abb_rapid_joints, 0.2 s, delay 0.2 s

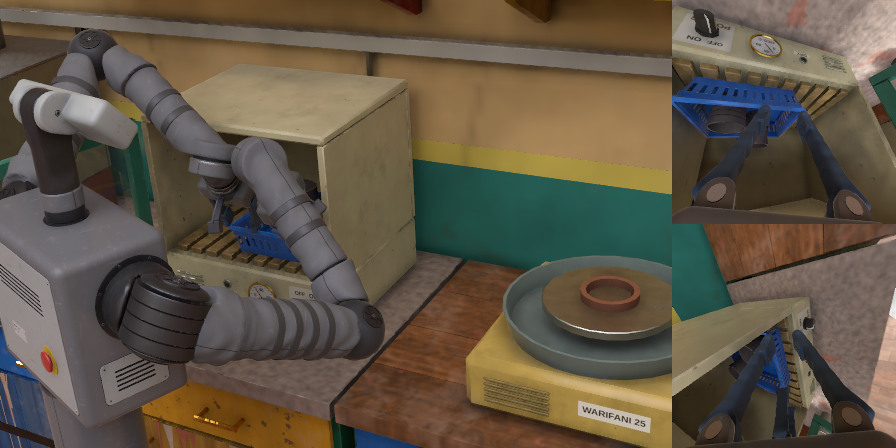R joints 60 3 -50 116 144 165 68, 497 60 248, 48 22 -85, -80 -29 -53, 28. L joints 131 33 -127 132 -132 105 -92, 466 240 241, 43 45 -79, -53 83 18, 42. Camera -501 -1397 1112, 53 73 -43, 78 -62 -8
T_ROB_R: MoveAbsJ [60.2,3.3,-49.6,116.4,143.7,164.7,68.0], vmax, fine, tool0;
T_ROB_R: g_MoveTo 28.0;
T_ROB_L: MoveAbsJ [131.2,32.6,-127.0,132.4,-131.9,105.2,-92.4], vmax, fine, tool0;
T_ROB_L: g_MoveTo 42.0;

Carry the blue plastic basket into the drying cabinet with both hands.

T_ROB_R: MoveAbsJ [61.4,6.8,-50.5,119.9,148.2,164.9,71.3], vmax, fine, tool0;
T_ROB_L: MoveAbsJ [130.6,30.1,-125.0,133.3,-130.5,106.4,-89.9], vmax, fine, tool0;
